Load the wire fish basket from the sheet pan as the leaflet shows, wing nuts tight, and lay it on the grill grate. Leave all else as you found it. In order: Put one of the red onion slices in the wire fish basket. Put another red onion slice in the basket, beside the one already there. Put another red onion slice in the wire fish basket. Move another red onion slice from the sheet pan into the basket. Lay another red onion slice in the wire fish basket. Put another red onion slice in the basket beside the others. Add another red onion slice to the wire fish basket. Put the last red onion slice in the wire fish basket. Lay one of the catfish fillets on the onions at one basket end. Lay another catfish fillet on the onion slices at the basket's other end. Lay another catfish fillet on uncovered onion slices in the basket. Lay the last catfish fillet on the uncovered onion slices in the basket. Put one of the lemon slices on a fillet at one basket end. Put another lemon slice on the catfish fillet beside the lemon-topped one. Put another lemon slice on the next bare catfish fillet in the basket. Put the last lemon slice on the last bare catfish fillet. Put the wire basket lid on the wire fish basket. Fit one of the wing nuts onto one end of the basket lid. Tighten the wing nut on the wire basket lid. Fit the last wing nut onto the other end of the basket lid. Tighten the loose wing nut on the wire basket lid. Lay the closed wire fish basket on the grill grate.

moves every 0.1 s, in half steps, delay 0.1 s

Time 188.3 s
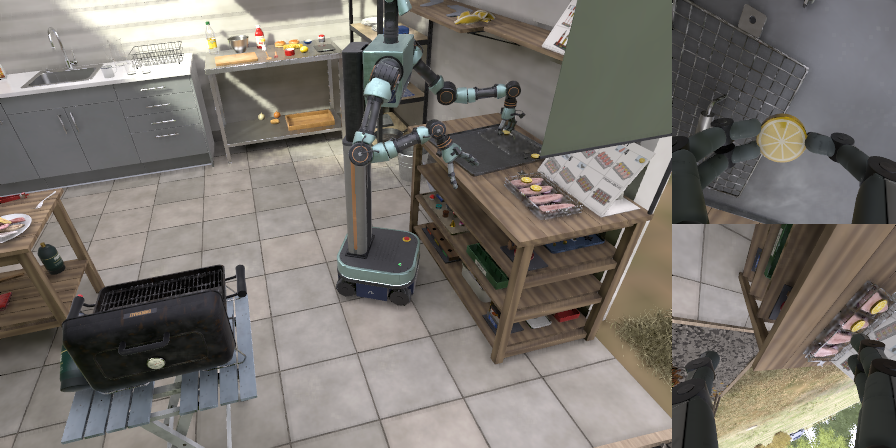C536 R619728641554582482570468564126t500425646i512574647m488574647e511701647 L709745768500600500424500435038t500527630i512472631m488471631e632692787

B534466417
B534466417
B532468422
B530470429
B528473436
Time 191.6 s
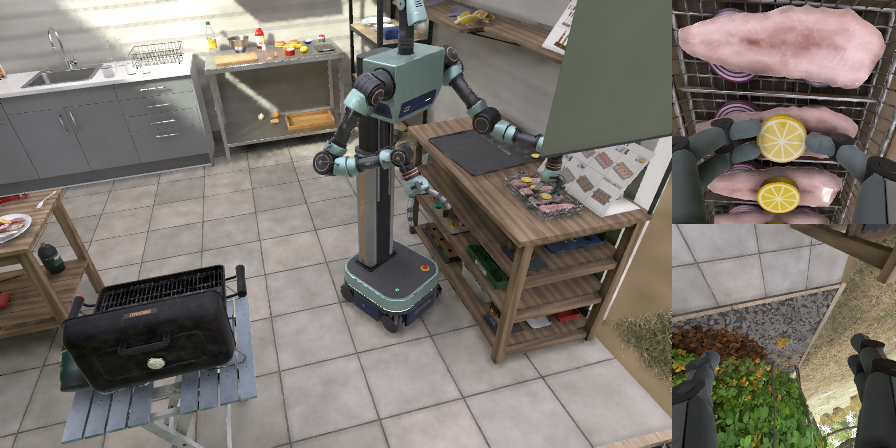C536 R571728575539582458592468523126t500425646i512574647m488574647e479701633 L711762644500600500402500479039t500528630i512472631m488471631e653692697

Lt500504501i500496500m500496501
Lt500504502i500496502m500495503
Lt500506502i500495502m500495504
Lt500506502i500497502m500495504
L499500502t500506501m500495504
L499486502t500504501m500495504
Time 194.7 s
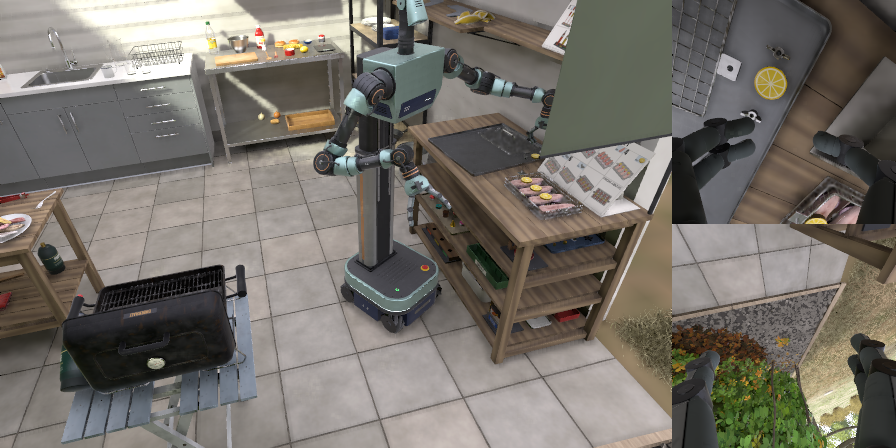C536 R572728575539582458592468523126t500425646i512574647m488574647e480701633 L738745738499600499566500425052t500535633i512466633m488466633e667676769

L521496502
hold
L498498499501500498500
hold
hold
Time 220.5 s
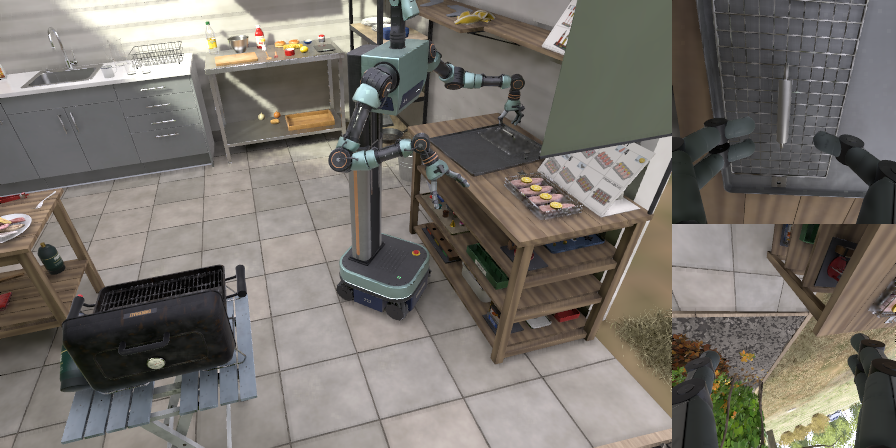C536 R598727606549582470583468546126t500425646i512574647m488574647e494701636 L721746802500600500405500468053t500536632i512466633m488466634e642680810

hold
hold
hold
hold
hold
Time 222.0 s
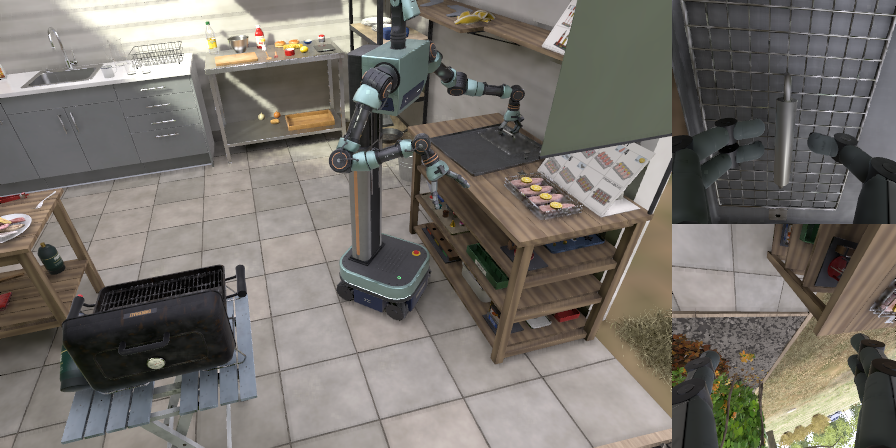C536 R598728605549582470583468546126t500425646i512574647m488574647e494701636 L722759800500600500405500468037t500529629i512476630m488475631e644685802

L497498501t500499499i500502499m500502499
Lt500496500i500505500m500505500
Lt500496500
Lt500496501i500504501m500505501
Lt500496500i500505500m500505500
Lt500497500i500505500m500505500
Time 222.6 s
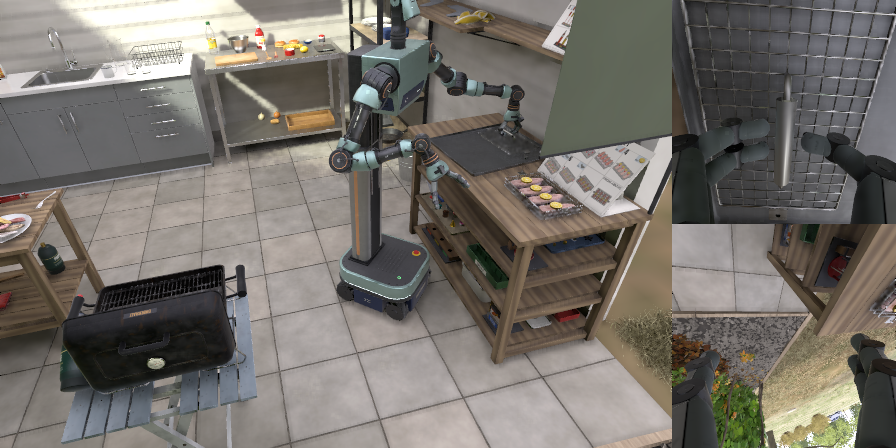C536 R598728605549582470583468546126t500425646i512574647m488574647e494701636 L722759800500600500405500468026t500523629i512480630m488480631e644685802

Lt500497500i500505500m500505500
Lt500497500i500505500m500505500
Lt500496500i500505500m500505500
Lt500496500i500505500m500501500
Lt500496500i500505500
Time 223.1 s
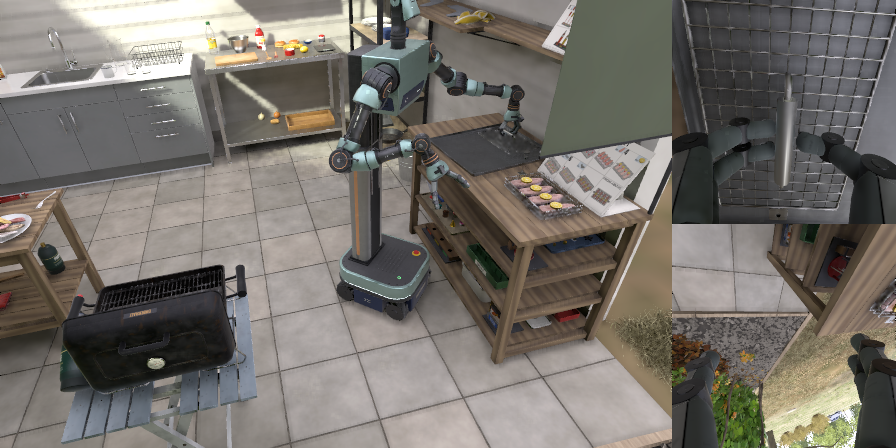C536 R598728605549582470583468546126t500425646i512574647m488574647e494701636 L722759800500600500405500468017t500519630i512486631m488486631e644685802

Lt500499499i500501499m500502499
Lt500496497i500504497m500505497
Lt500492495i500507495m500509496
L498496499t500491494i500508495m500508496
L498486499t500490495i500509496m500508497
L498478499m500508497
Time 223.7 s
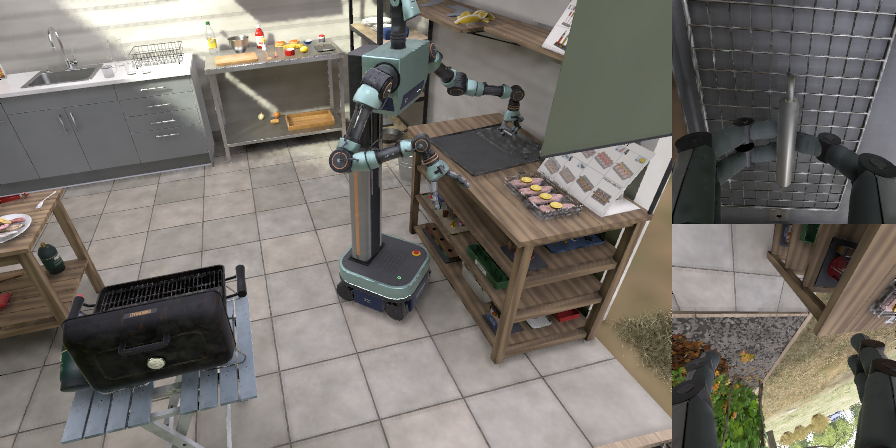C536 R598728605549582470583468546126t500425646i512574647m488574647e494701636 L722759800500600500405500468010t500516629i512489630m488489630e644685802

L497470501
L496464500m500508496
L496444500
L494430498
L489440491500492500500
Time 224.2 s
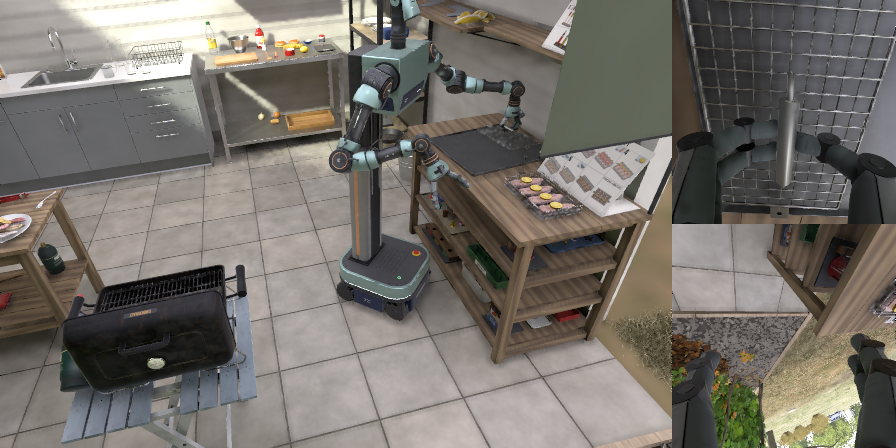C536 R598728605549582470583468546126t500425646i512574647m488574647e494701636 L722752800500600500405500467010t500516629i512489630m488489631e643682807

L480460485500482500500
L478478484499478502500
L480488487499480502500
L488494493500488500500
hold
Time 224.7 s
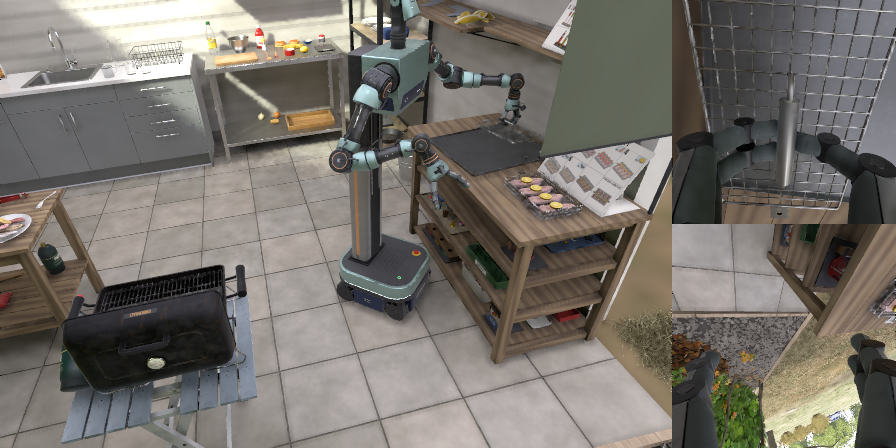C536 R598728605549582470583468546126t500425646i512574647m488574647e494701636 L718743797499600500410500455010t500516629i512489630m488489631e640679813

hold
hold
L496496498 B500497500
B498490498
B496479495
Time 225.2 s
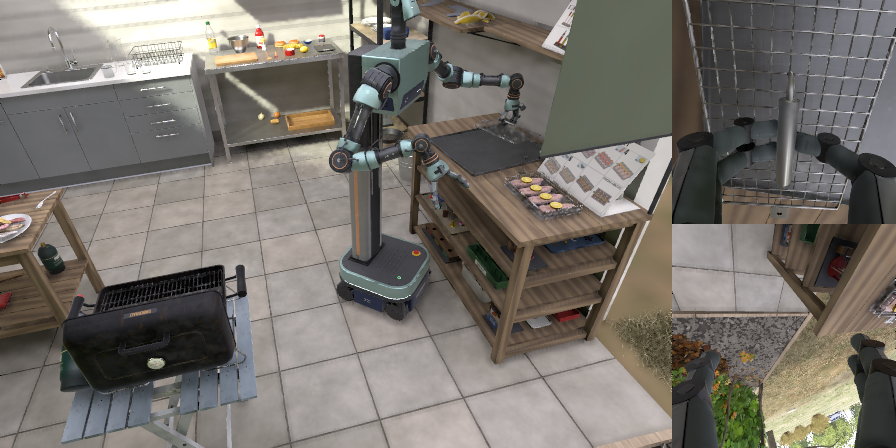C536 R598728605549582470583468546126t500425646i512574647m488574647e494701636 L718743797500600500411500454010t500516629i512489630m488489631e640679813

L493492495500500500500 B494467492
B493456490
B491446488
B490439486
B489434485
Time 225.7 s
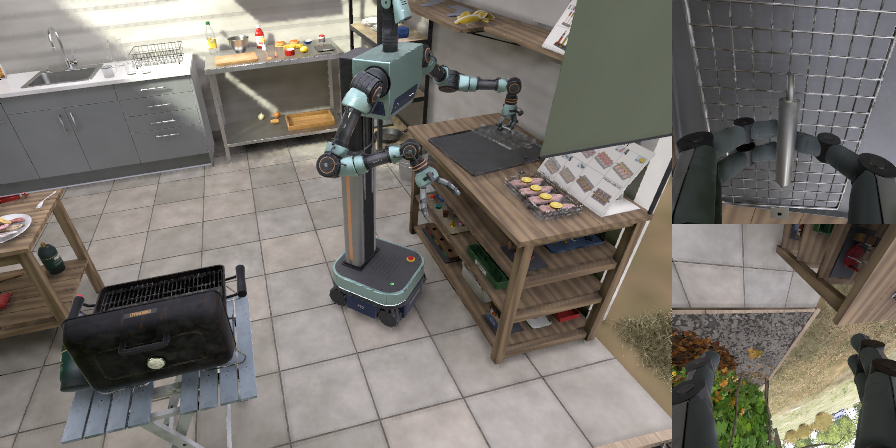C536 R586728593548582469584468544126t500425646i512574647m488574647e479700624 L709743782499600500410499456010t500516629i512489630m488489631e630679797

B488432484
B488431484
B488430484
B489433485
B489439486
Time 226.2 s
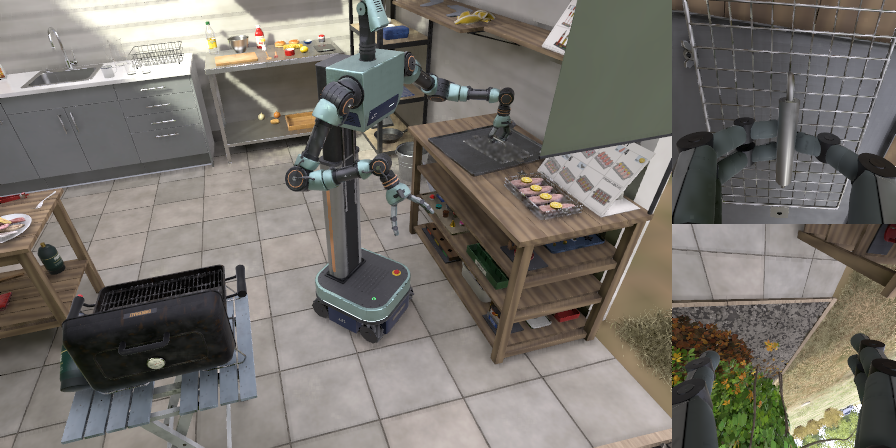C536 R552728563546582466586468539126t500425646i512574647m488574647e451701602 L687743744499600500408499461010t500516629i512489630m488489631e611679766

B490447488
B492455490
B494464492
L502500505 B496475494
B498487497
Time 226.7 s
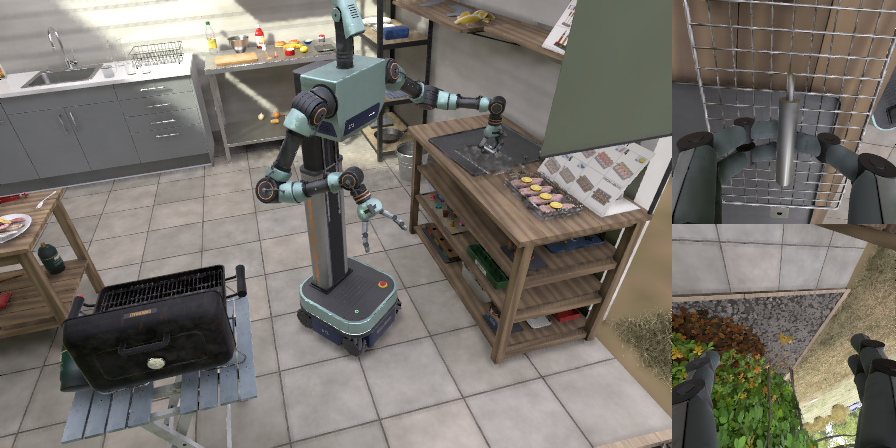C536 R527728542545582464588468536126t500425646i512574647m488574647e428701586 L669743717500600500406500465010t500516629i512489630m488489631e595680743

B504495497
B514500495
B528501490
B542500485
B553499481
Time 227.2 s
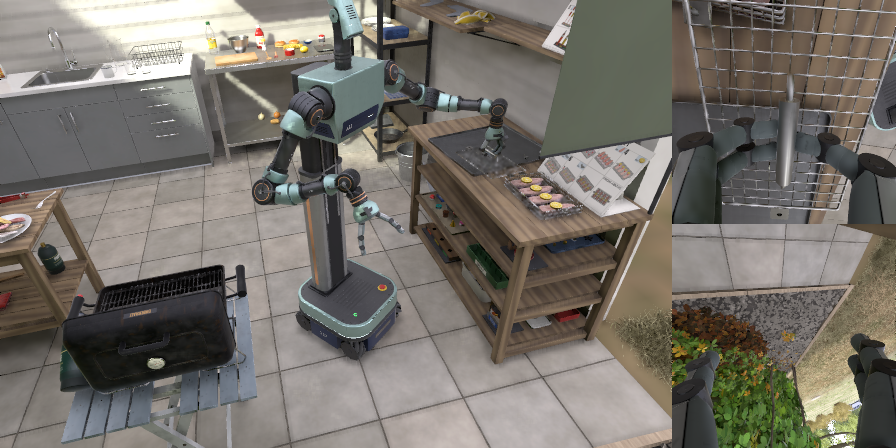C536 R526727537544582463588468534126t500425646i512574647m488574647e428701582 L671743710500600500406500467010t500516629i512489631m488489631e598680735

B561498478
B564498477
B563498477
B560498478
B551499481
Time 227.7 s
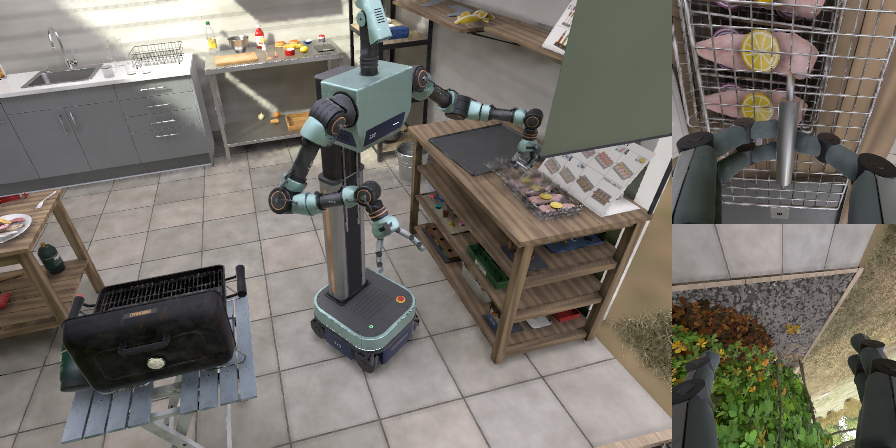C536 R540728513541582460591468527126t500425646i512574647m488574647e445701567 L698743674499600500403499474010t500516629i512489631m488489631e625680707

B541499485
B528500490
B513500495
hold
hold
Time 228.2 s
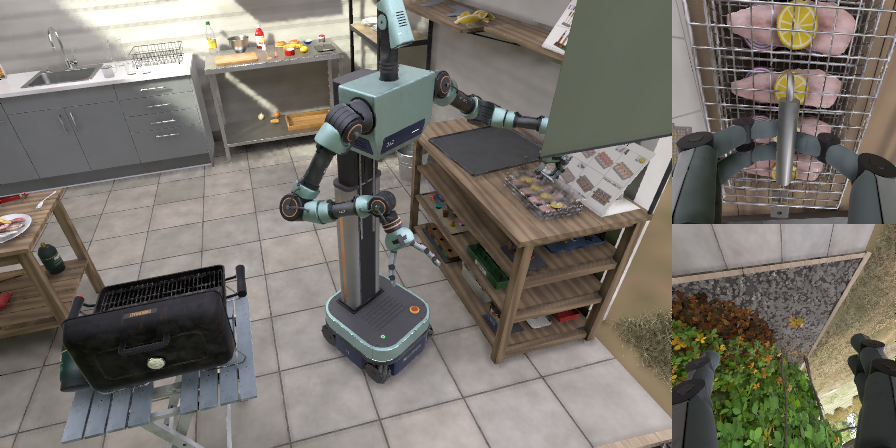C536 R547728499539582458592468523126t500425646i512574647m488574647e453700557 L713743652499600501402499479010t500516629i512489631m488489631e641679689

hold
hold
hold
hold
hold
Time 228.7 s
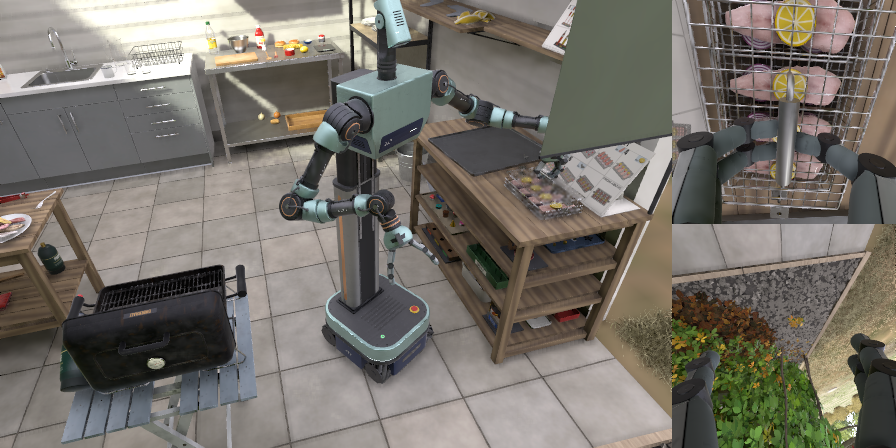C536 R546728499539582458592468523126t500425646i512574647m488574647e454701557 L712743653499600500402499479010t500516629i512489631m488489631e641680688

hold
hold
hold
L497502501501500498500
L497508501503500497500
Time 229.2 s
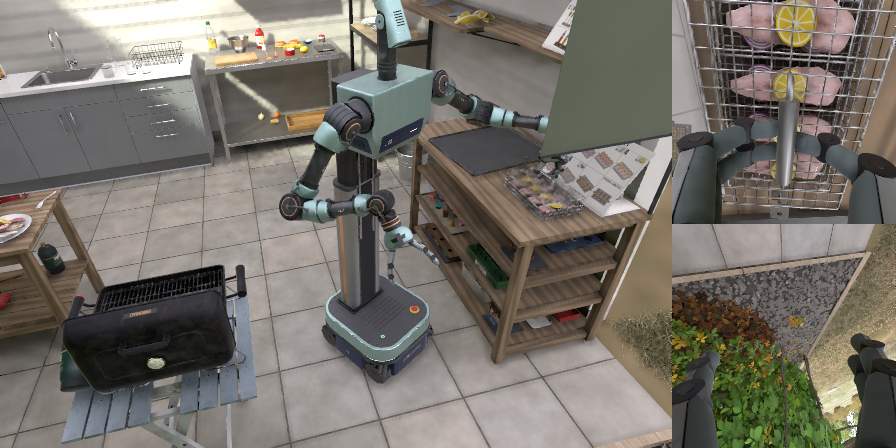C536 R546728500539582458592468523126t500425646i512574647m488574647e454701557 L712743653499600500402499479010t500516629i512489631m488489631e641679688

L497510503
L497508503
hold
hold
hold
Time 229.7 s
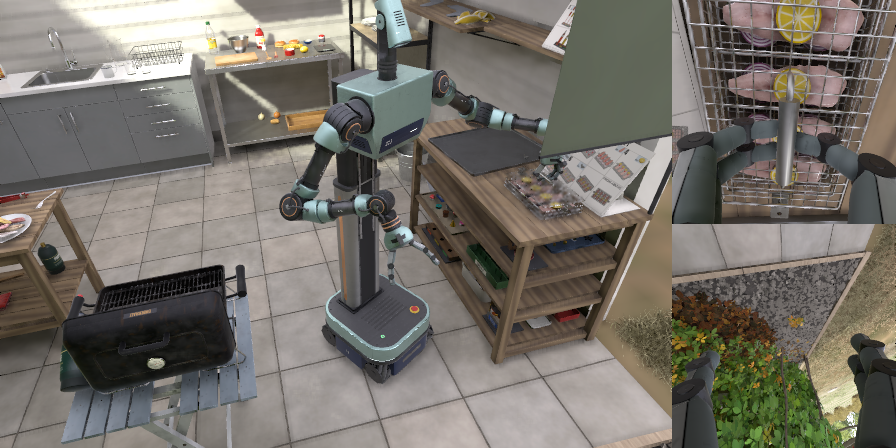C536 R546728499539582458592468523126t500425646i512574647m488574647e454701557 L712746653500600502402501479010t500516629i512489631m488489631e640681688

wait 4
L496494498
hold
hold
L497496501t500491496i500509495
L497498501501500498500
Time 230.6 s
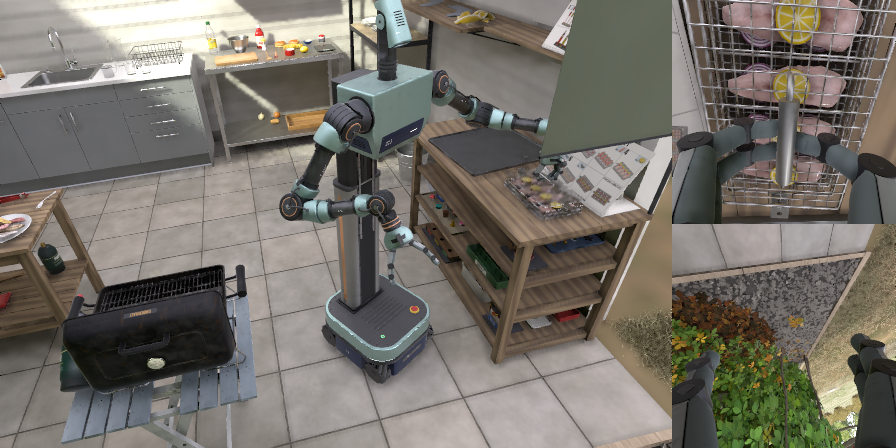C536 R546728499539582458592468523126t500425646i512574647m488574647e454701557 L712746653500600502402501479010t500516629i512489631m488489631e640681688

L497504501
L497510501
L497512501
L498512499
L498512499
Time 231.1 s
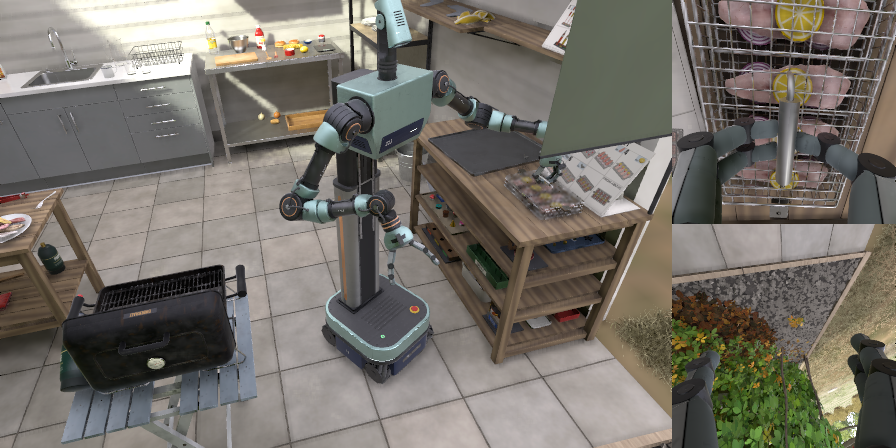C536 R546728499539582458592468523126t500425646i512574647m488574647e454701557 L712749653501600502402501479010t500516630i512489630m488489631e640682687

L497508501501500498500
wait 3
L497500501t500493497i500507497m500506497
Lt500498499i500502499m500502499
Lt500501500i500499500m500499500
Lt500502500i500498500m500498500
Lt500503500i500497500m500497500
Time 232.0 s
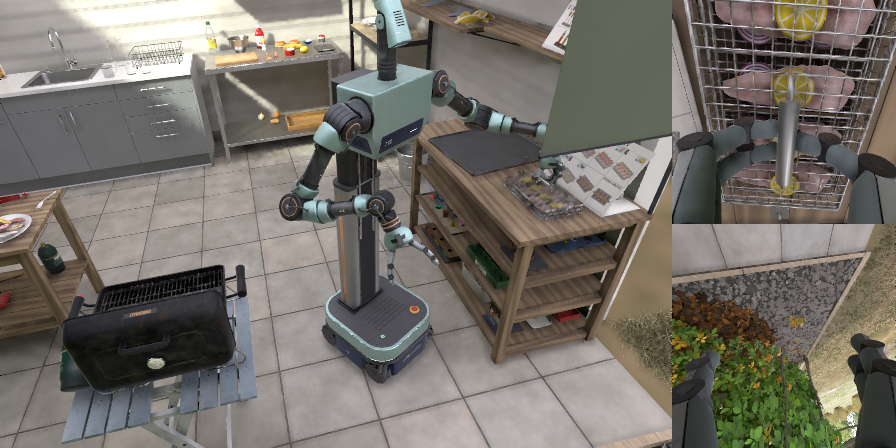C536 R546728499539582458592468523126t500425646i512574647m488574647e454701557 L712750653502600503402502479011t500517629i512489631m488488631e640683686

Lt500504500i500496500m500496500
Lt500508501i500491500m500491500
Lt500504500
hold
Li500497500
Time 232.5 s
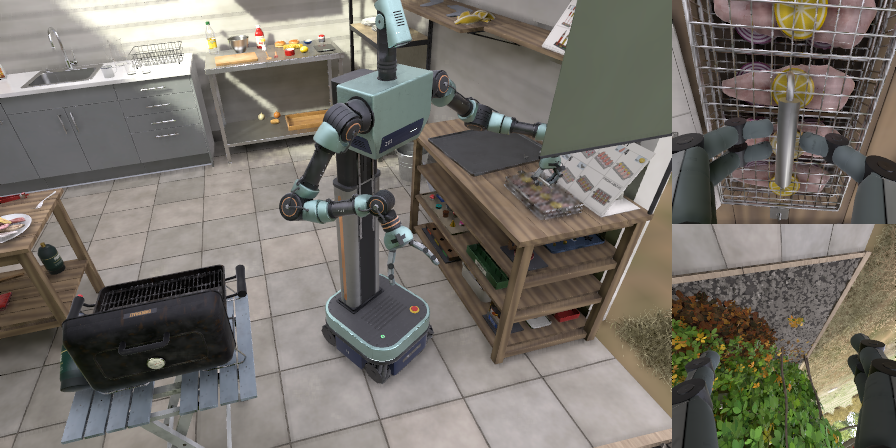C536 R546728499539582458592468523126t500425646i512574647m488574647e454701557 L712751653502600503402502479026t500524630i512481631m488481631e639683686

hold
hold
L498496499
L498484499
L497470501
L495458511500494500500
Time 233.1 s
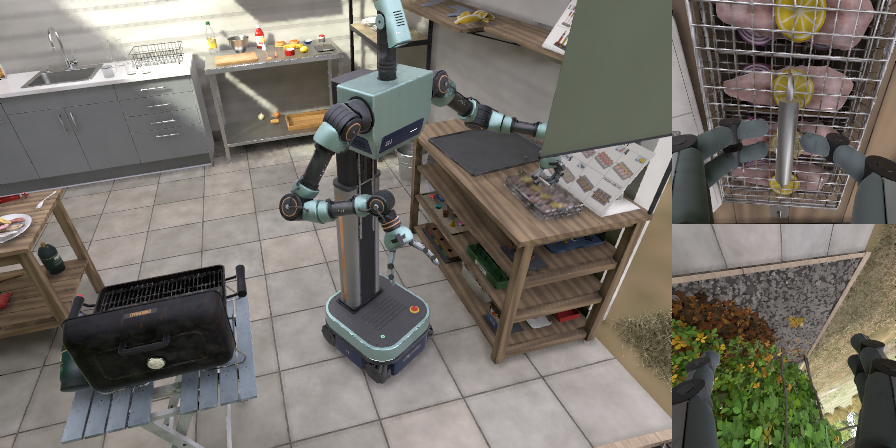C536 R546728499539582458592468523126t500425646i512574647m488574647e454701557 L712750653502600503402502479028t500523630i512478631m488478631e640683686

L490456524497488501500
L483466540497480501500
L477476553497474501500
L480486548497476501500
L485488535497482501500
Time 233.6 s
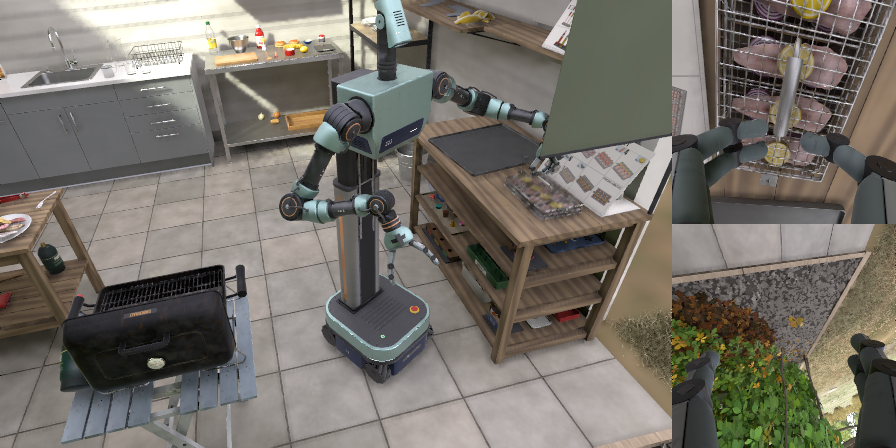C536 R546728499539582458592468523126t500425646i512574647m488574647e454701557 L708741662501600502407502464028t500523630i512478631m488478631e640672699

L491494516497490501500
hold
hold
hold
hold
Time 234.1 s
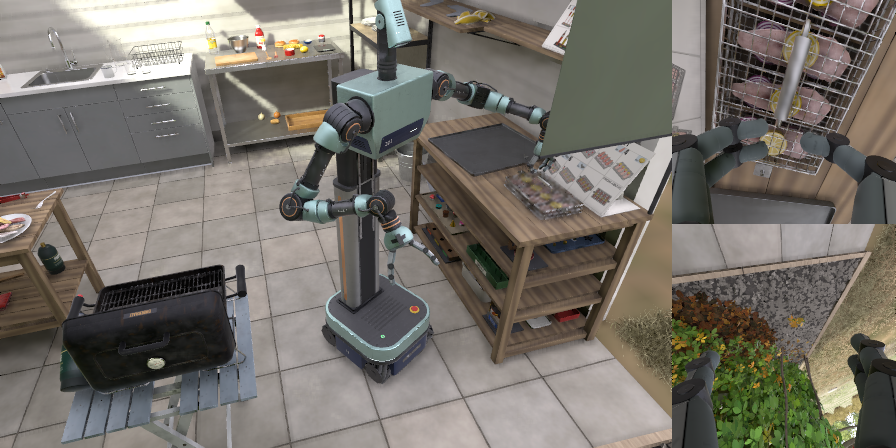C536 R546728499539582458592468523126t500425646i512574647m488574647e454701557 L707740664500600500409501459028t500523630i512478631m488478631e640666704

B497505500
B491513500
L498498504 B484524500
B478534501
B473543501
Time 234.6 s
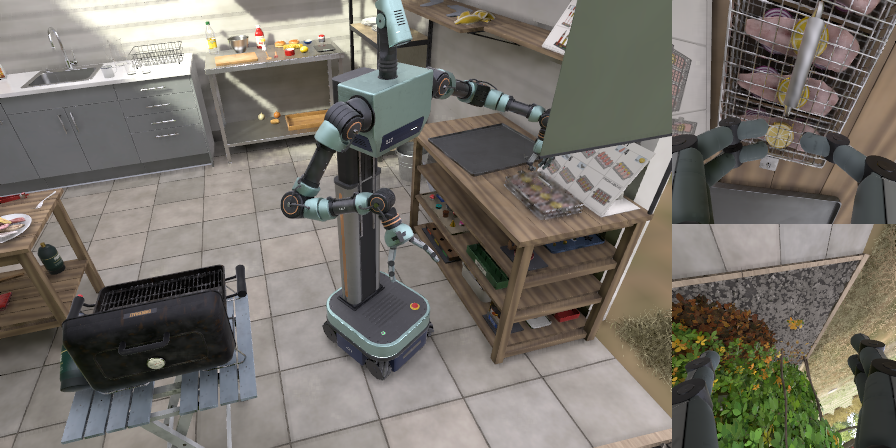C536 R547728503539582459592468523126t500425646i512574647m488574647e455701562 L708740669501600501409501459028t500523630i512478631m488478631e641665709

B468549501
B465553501
B463556501
B462559501
B462558501
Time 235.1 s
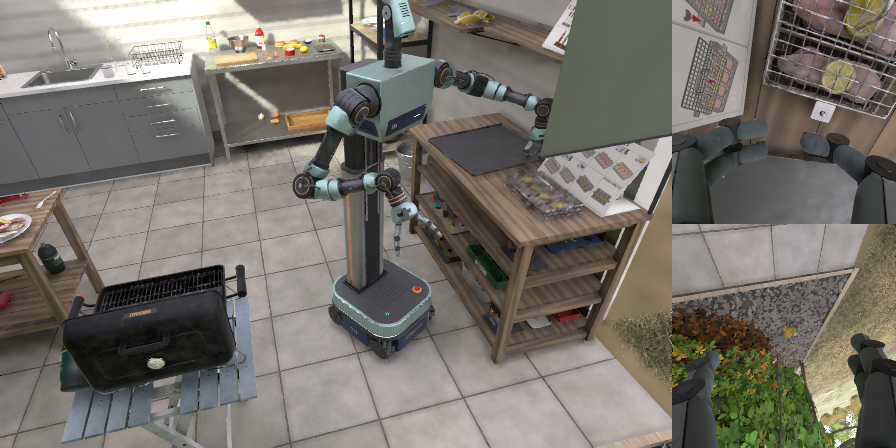C536 R556728537539582458592468523126t500425646i512574647m488574647e462701591 L716740703501600500409501458028t500523630i512478631m488478631e648665739

B463557501
B465554501
B470547501
B474540501
B479532501
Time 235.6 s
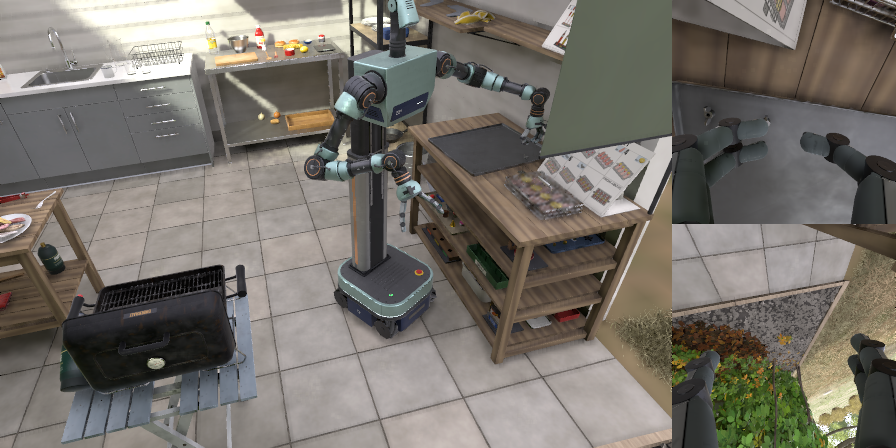C536 R564727569539582458592468524126t500425646i512574647m488574647e471701623 L724741736500600500409500458028t500523630i512478631m488478631e655666771

B485523501
B492513500
hold
hold
hold
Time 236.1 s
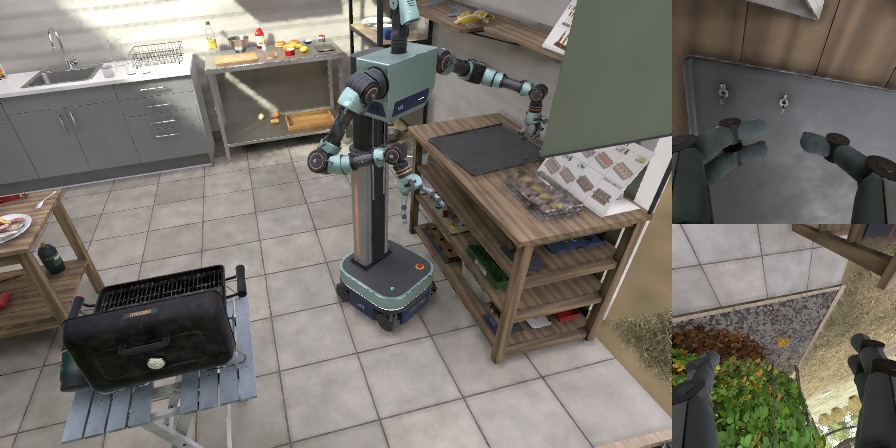C536 R566727579539582458592468524126t500425646i512574647m488574647e473701635 L726740745500600500409500458028t500523630i512478631m488478631e658666784

hold
hold
hold
hold
hold
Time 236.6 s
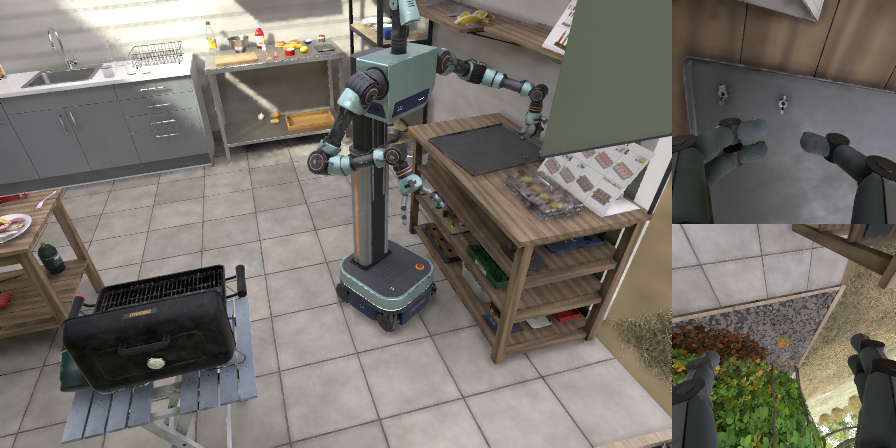C536 R566728578540582458592468524126t500425646i512574647m488574647e473701635 L726740745500600500409500458028t500523630i512478631m488478631e658666783

hold
L498512499500504500500t500499500i500501500m500501500
L500532500500508500500
L501556498500512500500
L502570496500514500500
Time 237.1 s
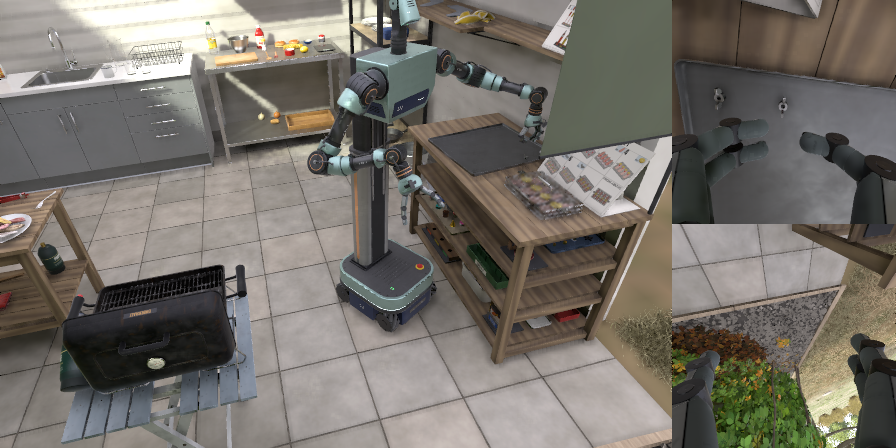C536 R566728578540582458592468524126t500425646i512574647m488574647e474701635 L726745745500600500408500461027t500523629i512479631m488479631e657669782

L500580496500510500500
L499574497
L498558499
L497542501
L497528501
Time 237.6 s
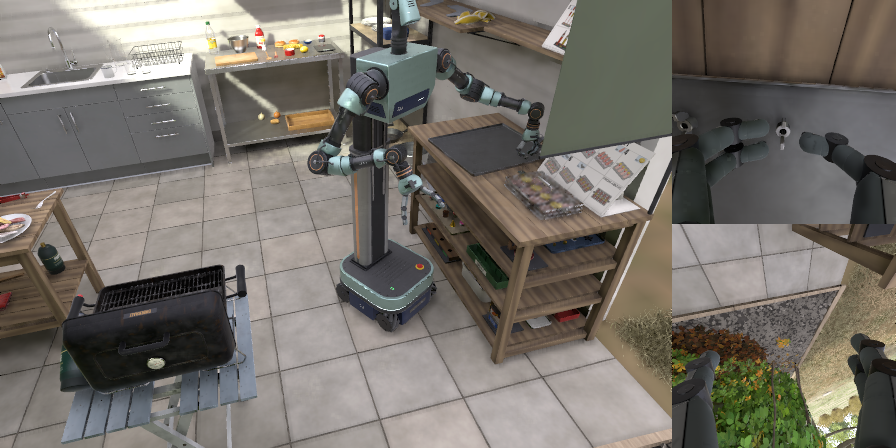C536 R566728578539582458592468524126t500425646i512574647m488574647e474701635 L727763744500600500406500467026t500522629i512479631m488479631e655683771

L497522501
L498512499
hold
hold
Lt500496500i500504500m500504500
Li500505500m500505500
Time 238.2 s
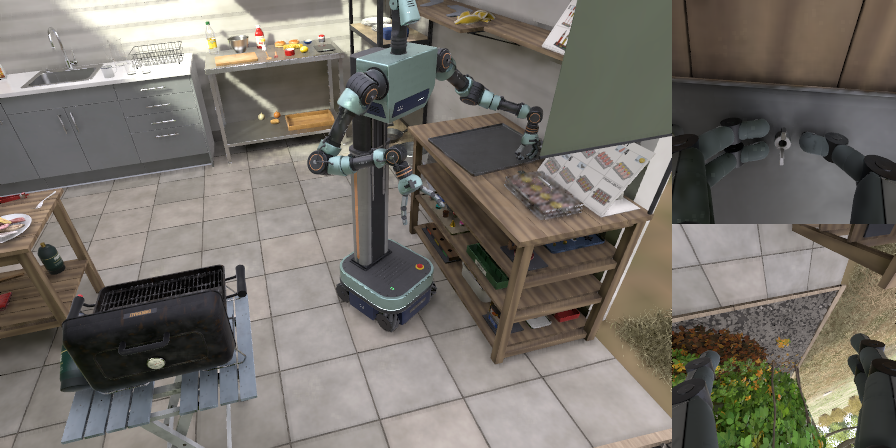C536 R566728578539582458592468524126t500425646i512574647m488574647e474701635 L727767744500600500406500467026t500522629i512479631m488479631e654686768

Lt500496500i500505500m500505500
Lt500497500i500505500m500505500
Lt500497500i500505500m500505500
Lt500497500i500505500m500505500
Lt500496500i500505500m500505500
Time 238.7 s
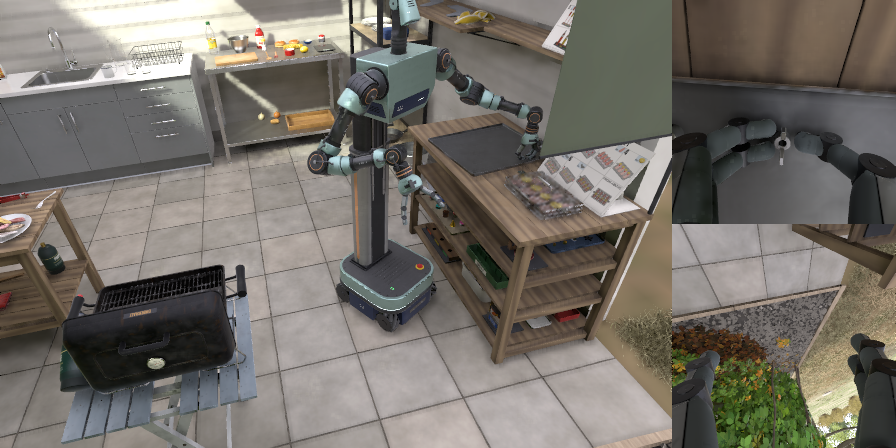C536 R566728578539582458592468524126t500425646i512574647m488574647e474701635 L727767744500600500406500467016t500518630i512485631m488485631e654686768

Lt500496500i500505500m500505500
Lt500496500i500505500m500505500
Lt500501500i500505500m500500499
Lt500498498i500502499m500503498
Lt500493495i500505496m500506496
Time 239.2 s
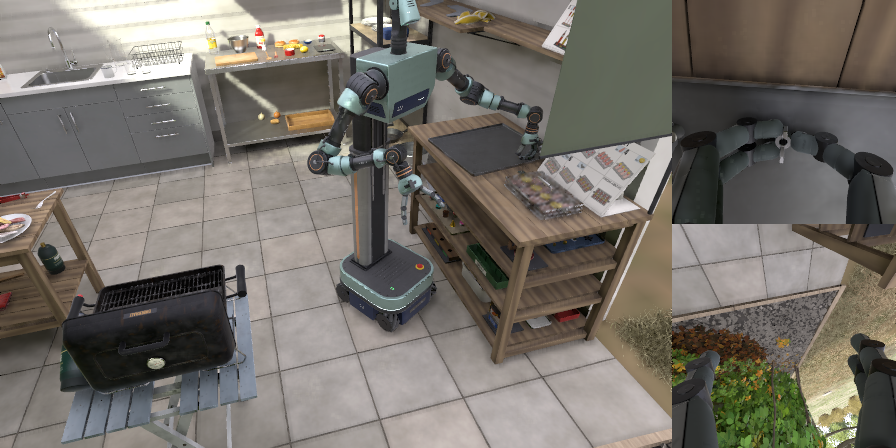C536 R566728578540582458592468524126t500425646i512574647m488574647e474701635 L727767744500600500406500467006t500514630i512492631m488490632e654685768

Lt500487492i500507494m500510494
Lt500487492i500508494m500511494
Lt500487493i500509495m500512494
L497488501
L497474501
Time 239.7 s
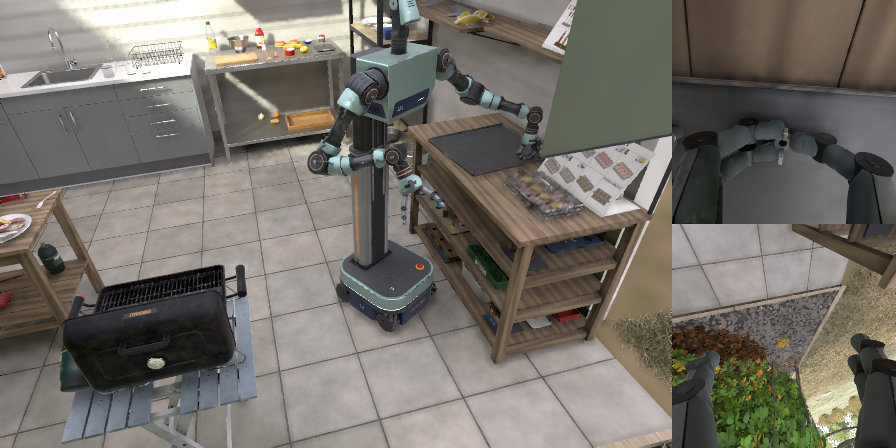C536 R566728578539582458592468524126t500425646i512574647m488574647e474701635 L727767744500600500406500467004t500513629i512493629m488490630e654686768

L499454502m500512493
L497438497
L487428475
L473430447
L460446422
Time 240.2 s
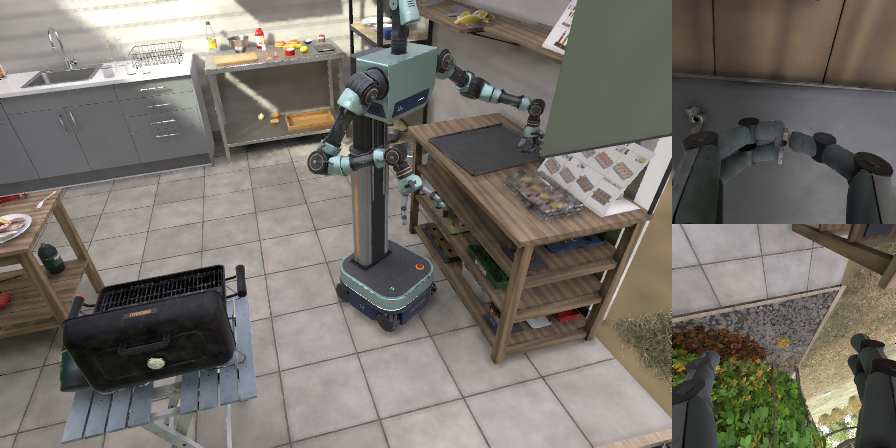C536 R566728578539582458592468524126t500425646i512574647m488574647e474701635 L726756742500600500406501467004t500513629i512493630m488490631e655680775

L453462406
L449474400
L448474397
L449476400
L451476401
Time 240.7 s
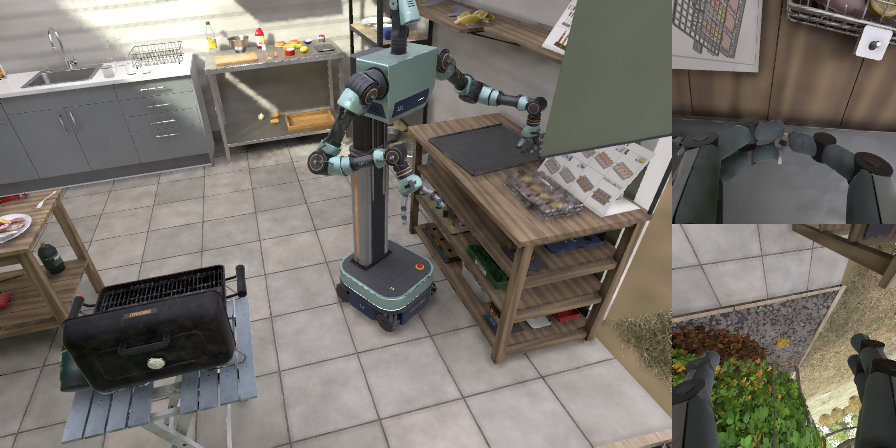C536 R566728578539582458592468524126t500425646i512574647m488574647e474701635 L715746719500600500406500467004t500513629i512493630m488490631e653686770

L452476403
L455478411
L466482433
L476488455i500508496m500513492
L489492480
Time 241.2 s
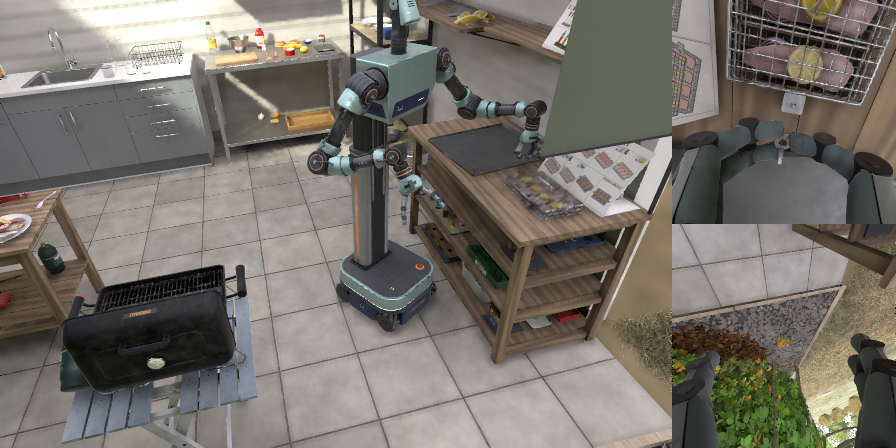C536 R566728578539582458592468524126t500425646i512574647m488574647e474701635 L705741698500600500406500467004t500513629i512493630m488490631e649697752

hold
hold
hold
hold
L497498501
L497506501
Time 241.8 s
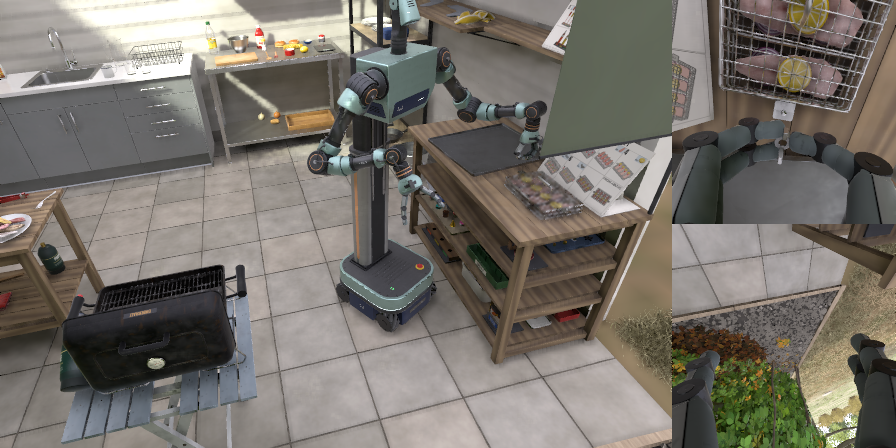C536 R566728578539582458592468524126t500425646i512574647m488574647e473701635 L703740693500600500406500467004t500512629i512493630m488490631e648699749

L497520503
L497534503
L498544504
L499544502498500499500
L499538502
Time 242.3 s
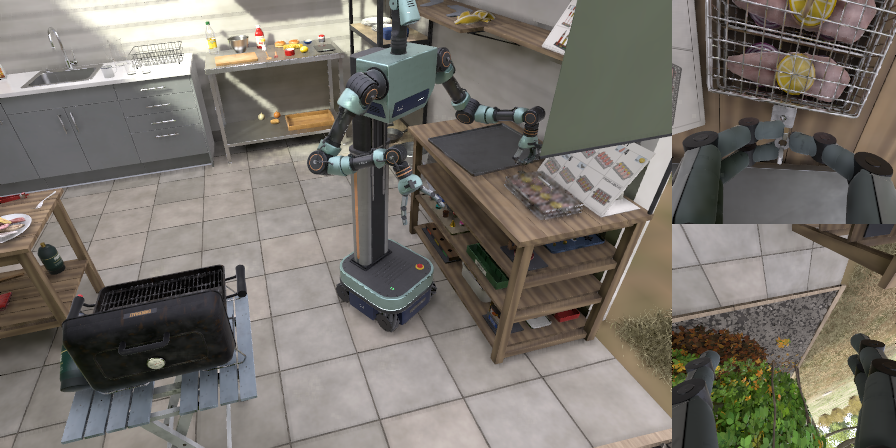C536 R566728578540582458592468524126t500425646i512574647m488574647e473701635 L703746694500600500406500466004t500512629i512493630m488490631e646700748

L497528501
L497522501
L497516501
hold
L499500502
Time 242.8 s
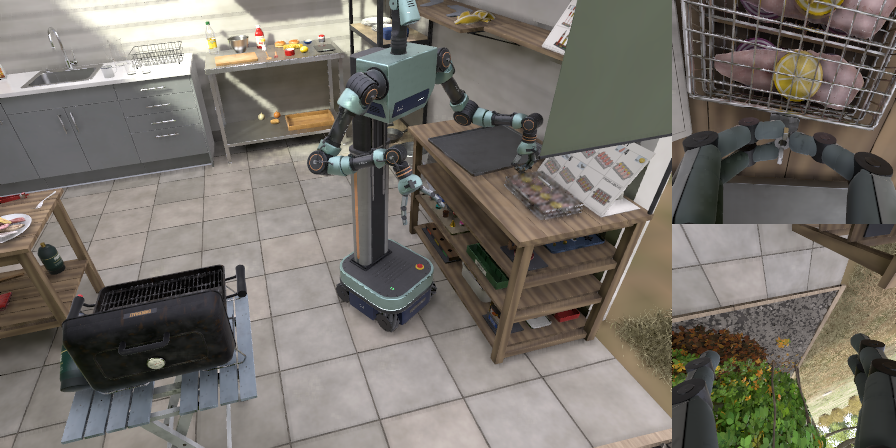C536 R566728578540582458592468524126t500425646i512574647m488574647e473701635 L702754694500600500406500467004t500512629i512493630m488490631e644702748

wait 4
L499498502i500507497m500514491
hold
hold
hold
L499504502
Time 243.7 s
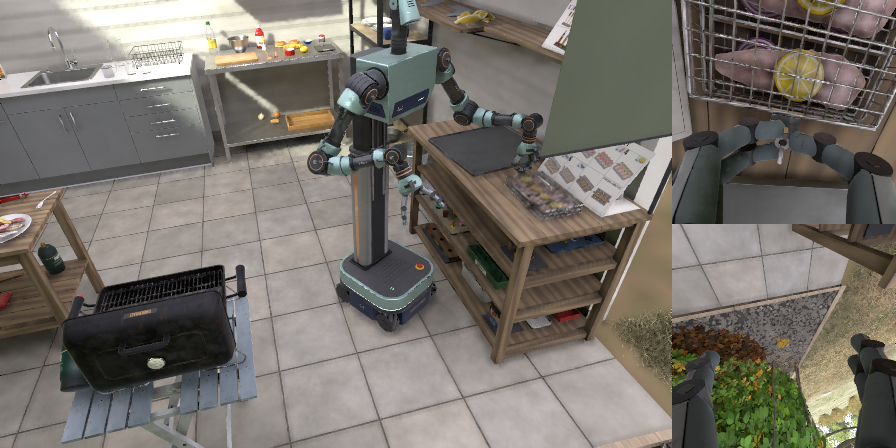C536 R566728578540582458592468524126t500425646i512574647m488574647e473701635 L703755694500600500406500467004t500513629i512493630m488490631e644702748

L500508500
L498510499
L497510501
L499510502
hold
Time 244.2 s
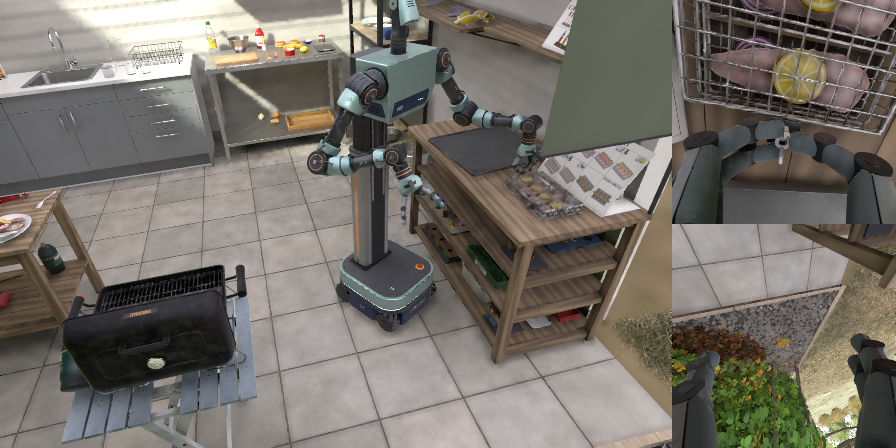C536 R566728578540582458592468524126t500425646i512574647m488574647e473701635 L703756694500600500406500467004t500513629i512493630m488490631e644702747

L499502502
hold
L499502502500504500500t500489493m500512492
L499502502500526500500t500491495i500505498m500511493
L499502502500552500500t500492495i500504498
L499502502499582502500t500492496m500510494
